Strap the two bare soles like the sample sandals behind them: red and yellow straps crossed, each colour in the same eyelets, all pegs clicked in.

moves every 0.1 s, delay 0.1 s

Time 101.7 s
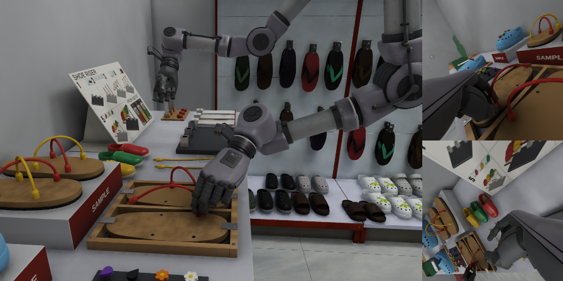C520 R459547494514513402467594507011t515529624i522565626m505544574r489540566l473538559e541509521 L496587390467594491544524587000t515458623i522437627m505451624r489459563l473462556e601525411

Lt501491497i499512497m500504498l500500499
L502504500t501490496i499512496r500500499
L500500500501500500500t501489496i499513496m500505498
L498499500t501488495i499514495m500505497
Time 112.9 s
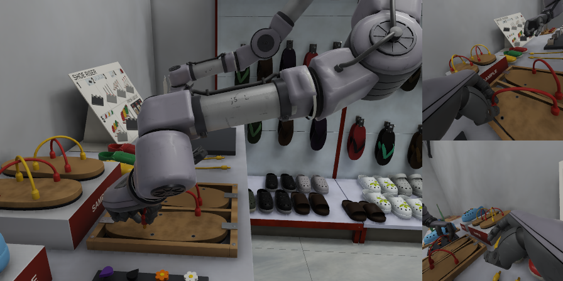C520 R462567466519552417410475464011t515529624i522565626m505544574r489540566l473538559e544510513 L470582373506594533583514446004t515463623i521444625m505444625r488458556l472461551e558509359

hold
hold
L506503498505500500500
L510506496509500499500
L508506496507500499500
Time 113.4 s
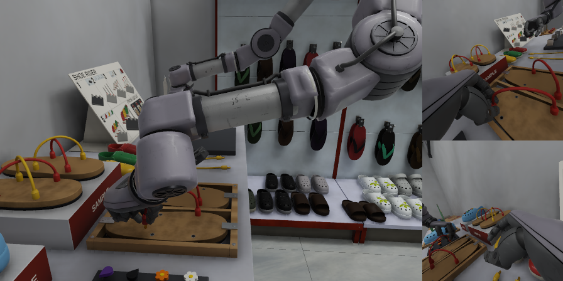C520 R462567466519552417410475464011t515529624i522565626m505544574r489540566l473538559e544510513 L470582373505593535583515446004t515462623i521444625m505444625r488458556l472461551e558508358

L502505499503500500500
L500505501
L500505501
L501505500
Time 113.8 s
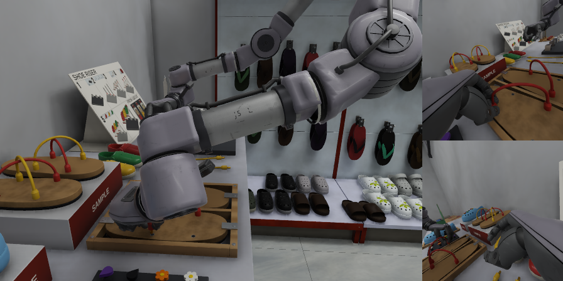C520 R462567466519552417410475464011t515529624i522565626m505544574r489540566l473538559e544510513 L472585373506591541583519448004t515462623i521444625m505444625r488458556l472461551e556508359

L501504500m500513493r500499500l500499499
L500503500
hold
hold
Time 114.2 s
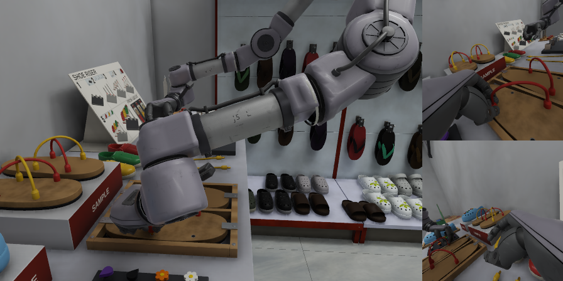C520 R462567466519552417410475464011t515529624i522565626m505544574r489540566l473538559e544510513 L473586373506591541583519448004t515462623i521443625m505444625r488457556l472460551e555508359

L501502500t503474488i499516493m500515492
L502504500t504468483i498519491m500518489
L503506500t504467482m500519489
L504509501500500499500
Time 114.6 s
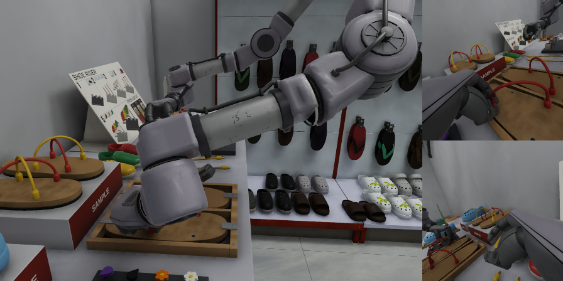C520 R462567466519552417410475464011t515529624i522565626m505544574r489540566l473538559e544510513 L473586373506591541583519448003t515462623i521444625m505444625r488457556l472460550e555509360

L505510502i498520491
L507512503
L508514503500500498500
L508514504501500498500t505467482i498520491m500519490
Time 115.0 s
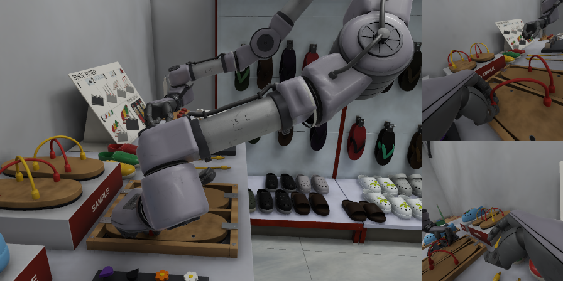C520 R461567465519552417410475464011t515529624i522565626m505544574r489540566l473538559e543510513 L473588373506591542583519448003t515461622i521443625m505443624r488457556l472460550e555509360

hold
hold
hold
L505506502499500499500
L502499500
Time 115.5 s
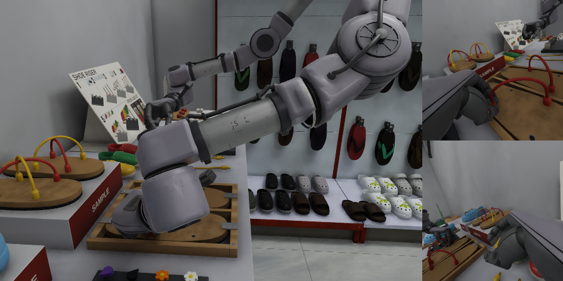C520 R461567465519552417410475464011t515529624i522565626m505544574r489540566l473538559e543510513 L473588373506590542583519448003t515461622i521443625m505443624r488457556l472460550e554509361

L500497500500500499500
L498495499
hold
hold
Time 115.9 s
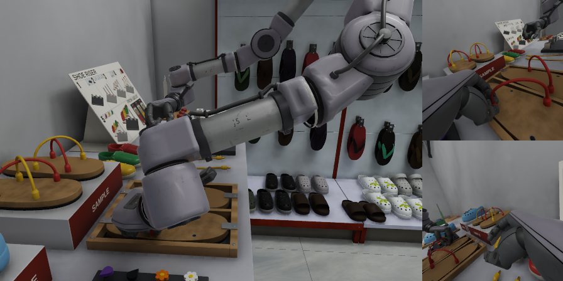C520 R462567466519552417410475464011t515529624i522565626m505544574r489540566l473538559e544510513 L473587373506591542583519447003t515461623i521444625m505443625r488457556l472460550e555509360

R501500505503498502500 L499498499t504474488i499514494m500514493
R503500511506497503500 L499499500t501491497i500505498m500505498
R505501518509496504500 Lt500501500i500499500m500499500
R507503522510495505500 L499497499
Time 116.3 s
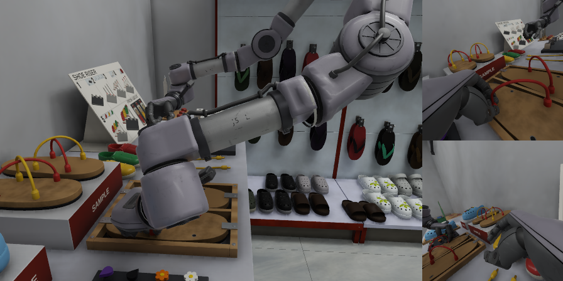C520 R462567468520556420412475461011t515529624i522565626m505544574r489540566l473538559e545511514 L473587373506591542583518447004t515462623i521443625m505444625r488457556l472460550e555509360

R507503525510494506500 L493491495m500499500
R507502525511494506500 L485484493499500500500t500499500i500499500m500499500
R506502525511494505500 L475475504497500499500t500502500i500497500m500497500
R507502526511494505500 L468470519494500499500t500507501i501493500m500493500r500502504l500502504
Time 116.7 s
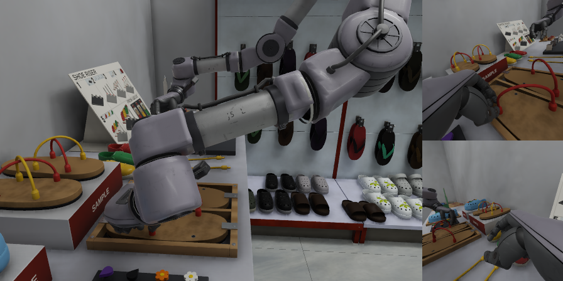C520 R465569479520570431417474450011t515529624i522565626m505544574r489540566l473538559e549514516 L470584371506591541583518448006t515463623i521442625m505442625r488457556l472460550e553507359

R507502525510494505500 L466471532492499499500t500510501i501491500m500491500r500503506l501503505
R508503525510494506500 L468472539491498498500r500502507l501502506
R508503526511494506500 L470472542491498498500m500497500r500500506l500501505
R508503525511495505500 L472473543490499498500r500500504
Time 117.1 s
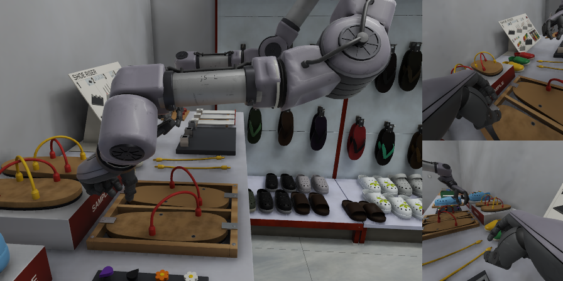C520 R468570491519581445424477439011t515529624i522565626m505544574r489540566l473538559e552516519 L456571382508595531584511447024t515472624i522433625m505433625r489460562l473463556e549510366

R508503524511495505500 L473473543490499498500l500500502
R507502525511494505500 L475473543490499499500
R508503525510494505500 L476472544490499499500
R508503525510494506500 L477472544490499498500
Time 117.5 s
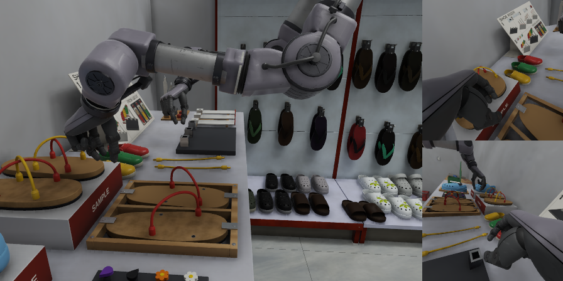C520 R472572502516591461432482429011t515529624i522565626m505544574r489540566l473538559e555518522 L444559401510598518585501448026t515474624i522432625m505432625r489460566l473463559e539515384

R508503525511494506500 L478472544490499498500
R507503524511495505500 L478472544490498498500
R508503524511495505500 L478471545490498498500
R508503525511494506500 L478471546490499498500
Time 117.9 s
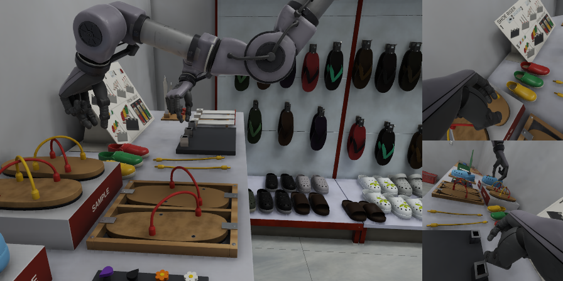C520 R475573514511597477439488422011t515529624i522565626m505544574r489540566l473538559e559520524 L434547419513599504586491450026t515474624i522432625m505432625r489460566l473463559e527511407

R508503524510494505500 L480472544490499498500
R508504523510494505500 L481472543490499498500
R506503519509495505500 L485478534491499499500
R505502512508497504500 L490485523493500500500
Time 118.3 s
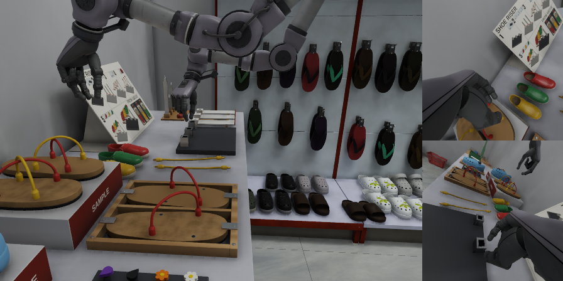C520 R478575525504600493447496415011t515529624i522565626m505544574r489540566l473538559e563521527 L425534438516598490587481454026t515474624i522432625m505432625r489460566l473463559e515499427

R503501504504498502500 L495493511496500500500
R500500501
hold
hold
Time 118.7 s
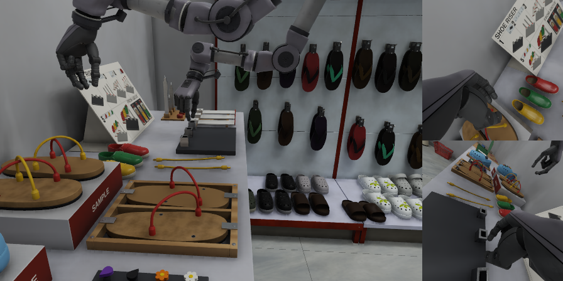C520 R479575529500600500450500413011t515529624i522565626m505544574r489540566l473538559e564522527 L422530444517597483587477456026t515474624i522432625m505432625r489460566l473463559e512493434

hold
hold
B500502501
B501509509
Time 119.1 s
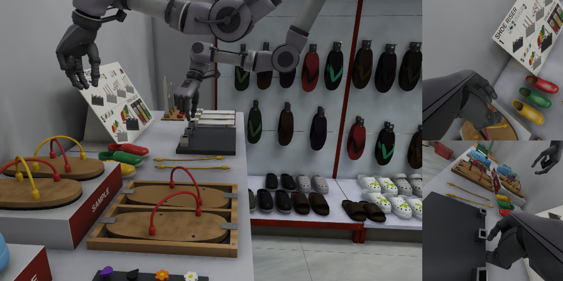C520 R479575529500600500450500413011t515529624i522565626m505544574r489540566l473538559e564522527 L422530444517597483587478456026t515474624i522432625m505432625r489460566l473463559e512493433

B503523523
R499500496500500500500 B504537538
B505549549
B506555555
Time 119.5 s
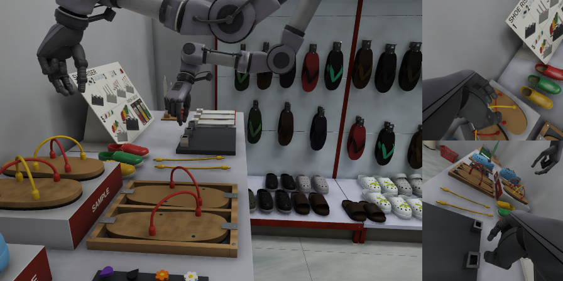C520 R471575508500600500457500410011t515529624i522565626m505544574r489540566l473538559e558522517 L421530419518597485590478463026t515474624i522432625m505432625r489460566l473463559e512493420

B506555555
B505549550
B504539540
B503523524
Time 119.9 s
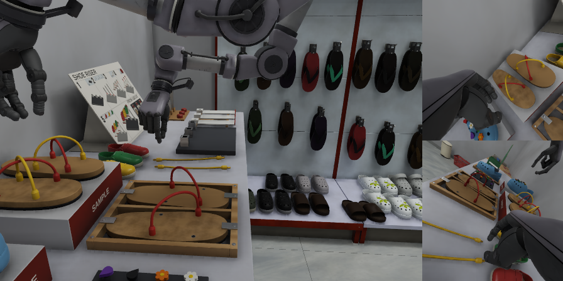C520 R460575464500600500472500404011t515529624i522565626m505544574r489540566l473538559e544522487 L425530369520597488595478478026t515474624i522432625m505432625r489460566l473463559e515493384

B501508509
hold
hold
hold
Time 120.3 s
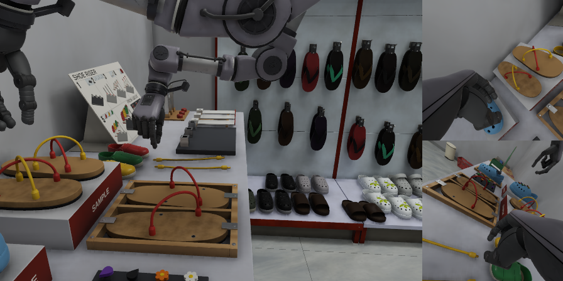C520 R459575458500600500475500403011t515529624i522565626m505544574r489540566l473538559e542522479 L427530361520597489595478480026t515474624i522432625m505432625r489460566l473463559e517493374

hold
hold
R501507501
R502515501
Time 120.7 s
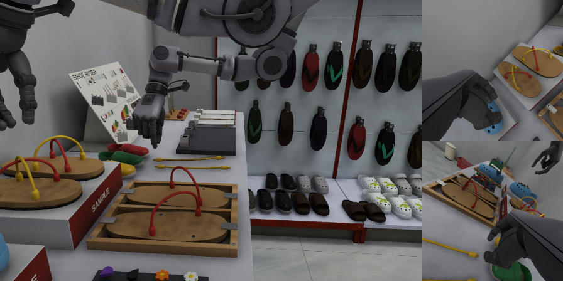C520 R459575458500600500475500403011t515529624i522565626m505544574r489540566l473538559e542522479 L427530361520597488595478480026t515474624i522432625m505432625r489460566l473463559e517493375

R503520501
R503521500
R502523500
R501522500500499500500
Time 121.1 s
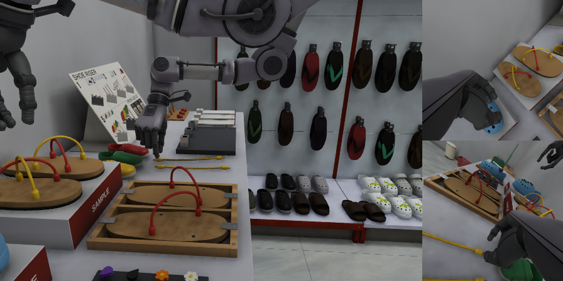C520 R460584458500600500475500403011t515529624i522565626m505544574r489540566l473538559e542522479 L427530361520597488595478480026t515474624i522432625m505432625r489460566l473463559e517493375

R501520501
R501518501t501501500i500497500
R501514500t500505500i499494500
R500508500i499494500
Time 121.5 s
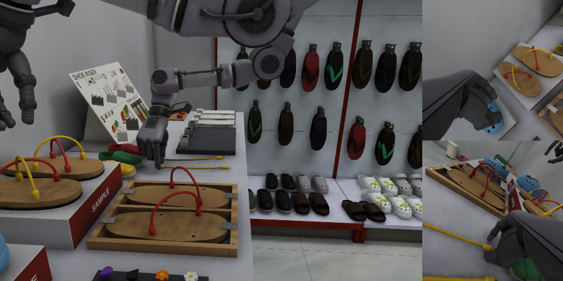C520 R461593459501600500476500403009t515529624i522563626m505544574r489540566l473538559e540521479 L427530361520597488595478480026t515474624i522432625m505432625r489460566l473463559e517493375

Rt500504500i499494499
Rt500504500i499494500
Rt500504500i499494500
Rt501503499i500496498
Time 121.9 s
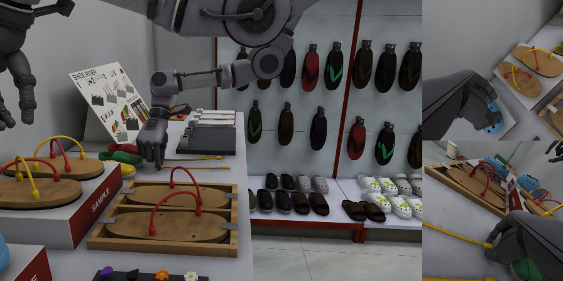C520 R460593458500600500476500403002t515534625i521558627m505544574r489540566l473538559e539521479 L427530361520597488595478480026t515474624i522432625m505432625r489460566l473463559e517493375

Rt501509497i499490495m500500498r500500498l500500499
R501503502t502515494i499484492m500500497r500500497l500500497
Rt502516494i499484493m500500497r500500497
Rt502516494i499484493m500500497r500500497l500500498
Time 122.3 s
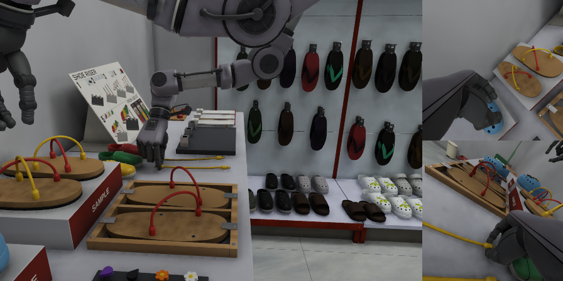C520 R460594458500600500476500403000t514535624i521556625m505544572r489540563l473538557e539521479 L427530361521597488595478480026t515474624i522432625m505432625r489460566l473463559e517493375

Rm500500497r500500497l500500498
Rt504516495m500500497r500500497l500500498
hold
R501500501m500500497r500501497l500501498
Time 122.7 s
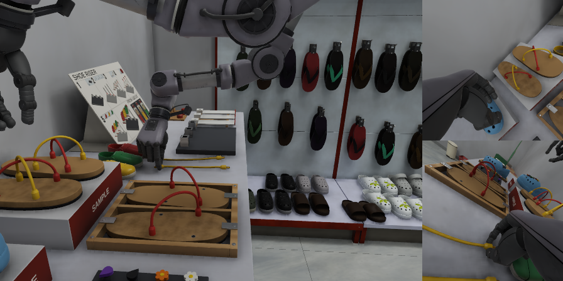C520 R460594458500600500476500403000t513536624i521556625m505544568r489540560l473538555e539521479 L427530361520597488595478480026t515474624i522432625m505432625r489460566l473463559e517493375

R501496501
R500489500m500500497r500501498l500501498
R500482499
R499471499m500501498r500501499l500501498
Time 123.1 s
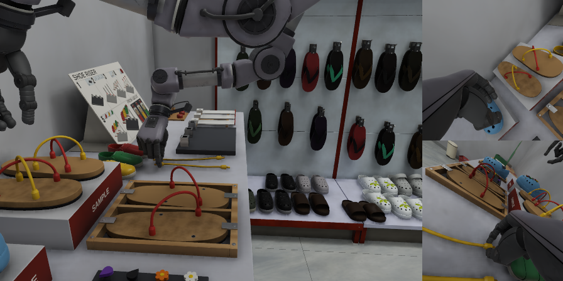C520 R461590458500600500476500403000t513536624i521556625m505544565r488541557l473539552e540521479 L427530361521597488595477480026t515474624i522432625m505432625r489460566l473463559e517493375

R499459498
R497450497
R495447495499502499500
R494446494498505497500
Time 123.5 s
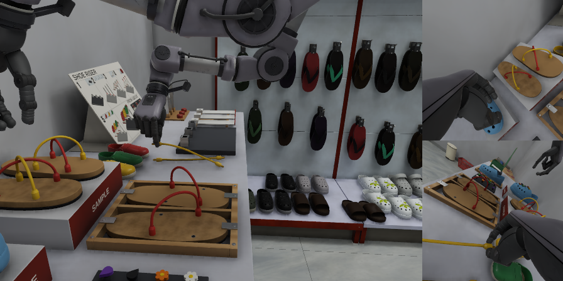C520 R460572457500600500475500403000t513536624i521556625m505545564r488542556l472540551e543522479 L427530361521597488595478480026t515474624i522432625m505432625r489460566l473463559e517493375

R493447493497509495500
R491448492495512494500t506516494m500500499r500501499
R489448491494514494500
R486451487495514494500
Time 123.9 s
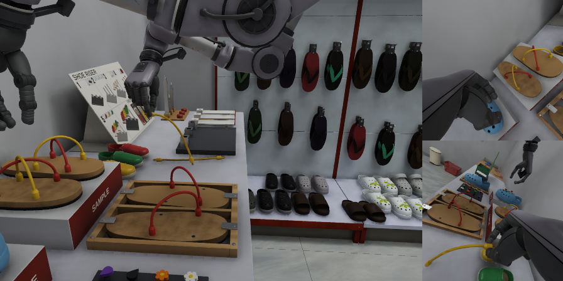C520 R457549454506600494461497408000t514535624i521556625m505545563r488543556l472540551e539521478 L427530361521597488595478480026t515474624i522432625m505432625r489460566l473463559e517493375

R483456481495514493500
R477460474494514493500
R473468470495514494500
R470475466495514494500
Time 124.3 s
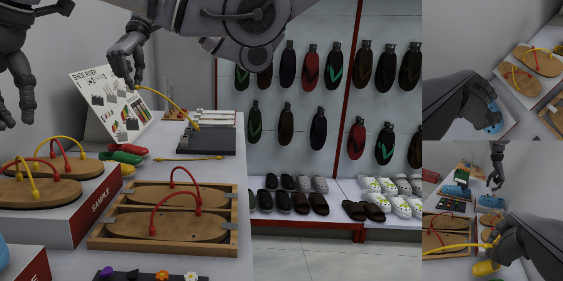C520 R448530444513598484442495419000t514535624i521556625m505545563r488543555l472540551e530515472 L427530361520597488595478480026t515474624i522432625m505432625r489460566l473463559e517493375

R468481463495514494500
R466484462495514495500
R466488462495514495500
R466492461495514495500
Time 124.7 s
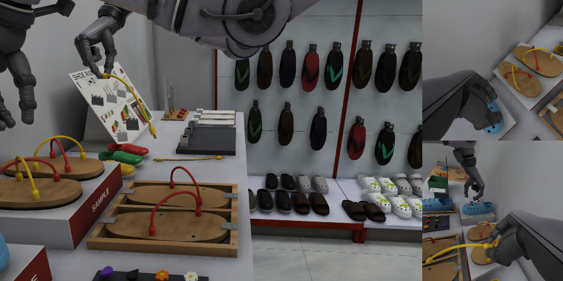C520 R435522428518595474426496433000t514535624i521556625m505545563r488543555l472540551e519505460 L427530361520597488595478480026t515474624i522432625m505432625r489460566l473463559e517493375

R465494460495514495500
R466496462495514495500
R468498464494515495500
R472500469495515495500
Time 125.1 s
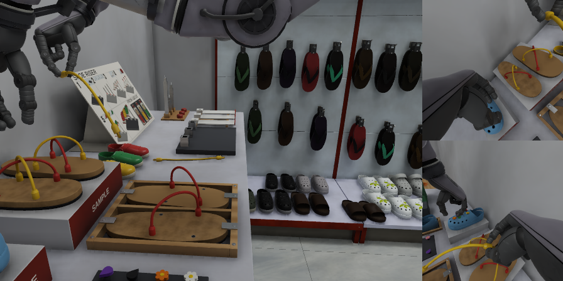C520 R420519411520590463413499450000t514535624i521556625m505545563r488543555l472540551e510492452 L427530361520597488595478480026t515474624i522432625m505432625r489460566l473463559e517493375

R478501475495514495500
R484501483495513496500
R490502490496512496500
R495502495497508497500
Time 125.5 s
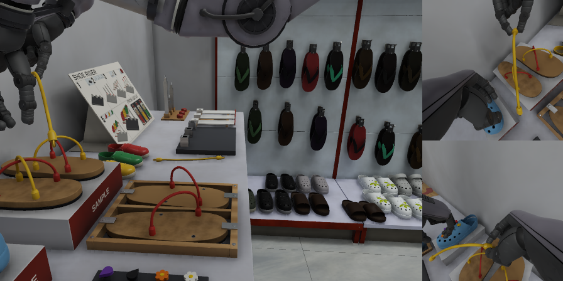C520 R412519400519586452405503468000t514535624i521556625m505545563r488543555l472540551e505482448 L427530361520597488595478480026t515474624i522432625m505432625r489460566l473463559e517493375

R498501498499504499500
R499500500
hold
hold
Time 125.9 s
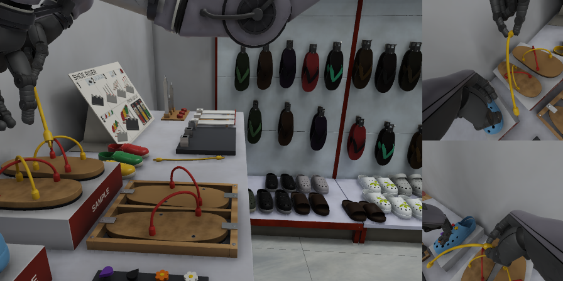C520 R411519399518585450404505474000t514535624i521556625m505545563r488543555l472540551e505481447 L427530361521597488595478480026t515474624i522432625m505432625r489460566l473463559e517493375

hold
hold
R500500502
hold
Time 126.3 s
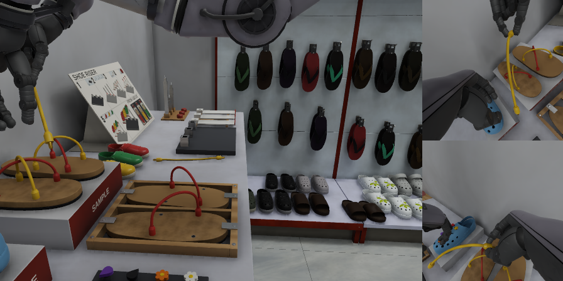C520 R411519400518585450404504473000t514535624i521556625m505545563r488543555l472540551e505481447 L427530361520597488595478480026t515474624i522432625m505432625r489460566l473463559e517493375

hold
hold
hold
B501497498
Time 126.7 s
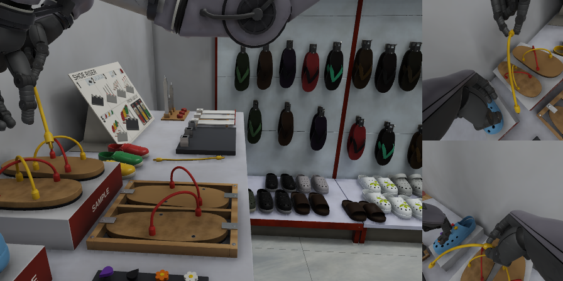C520 R411519400518585450404504473000t514535624i521556625m505545563r488543555l472540551e505481447 L427530361520597488595478480026t515474624i522432625m505432625r489460566l473463559e517493375

B504488489
B509474477
B513465469
B513465470
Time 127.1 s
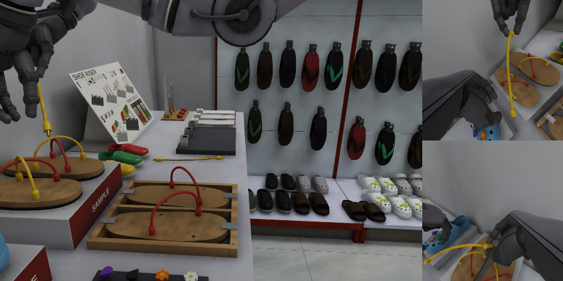C520 R407519415515585449403504478000t514535624i521556625m505545563r488543555l472540551e503481455 L421530375520597487594477476026t515474624i522432625m505432625r489460566l473463559e513493382

B509475479
hold
hold
hold
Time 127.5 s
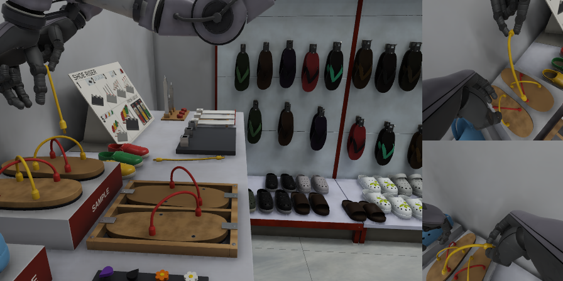C520 R402519434513585448402504483000t514535624i521556625m505545563r488543555l472540551e500481471 L414530393519597486593477471026t515474624i522432625m505432625r489460566l473463559e505493398

hold
hold
hold
hold
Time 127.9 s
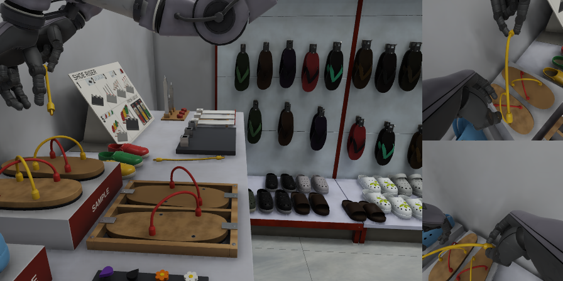C520 R402519432513585448402504483000t514535624i521556625m505545563r488543555l472540551e500481470 L415530392519597486593478472026t515474624i522432625m505432625r489460566l473463559e505493397

hold
hold
hold
hold
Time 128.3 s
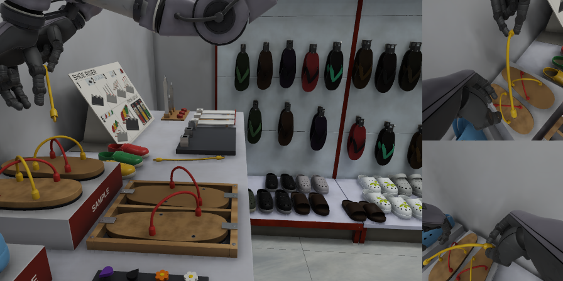C520 R402519432513585448402504483000t514535624i521556625m505545563r488543555l472540551e500481470 L415530392519597486593478471026t515474624i522432625m505432625r489460566l473463559e505493397

Rt506516494
hold
hold
hold
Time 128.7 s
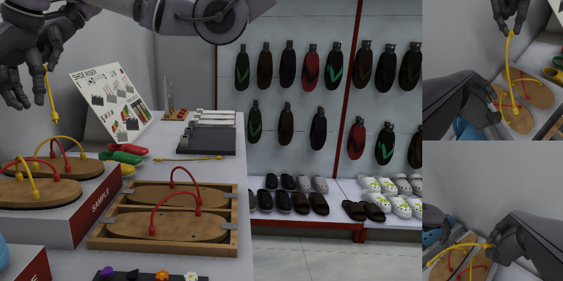C520 R402519432513585449402504483000t515535624i521556625m505545563r488543555l472540551e500481470 L415530392519597486593478471026t515474624i522432625m505432625r489460566l473463559e505493397

hold
hold
hold
hold
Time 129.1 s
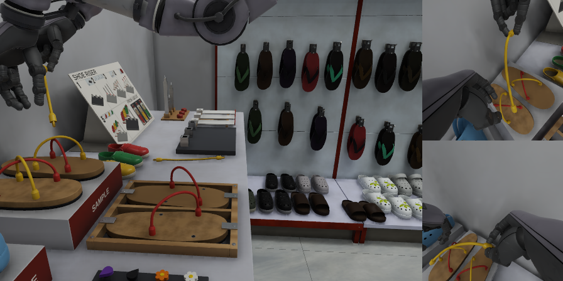C520 R402519432513585449402504483000t516535624i521556625m505545563r488543555l472540551e500481470 L415530392519597486593478471026t515474624i522432625m505432625r489460566l473463559e505493397

hold
hold
hold
hold
